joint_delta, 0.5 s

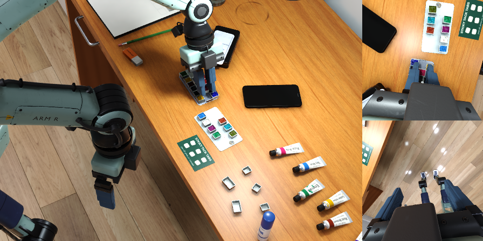R joints -52 36 -23 86 -9 64 35, 359 54 195, 0 0 -100, 0 -100 0, 94. L joints 40 40 9 69 3 51 -85, 435 455 37, 24 -24 -94, -71 -70 0, 18. Torso joints 286. Camera 613 -458 1165, -15 57 -81, 96 29 3

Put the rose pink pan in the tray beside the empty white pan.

L506511504498504491491498
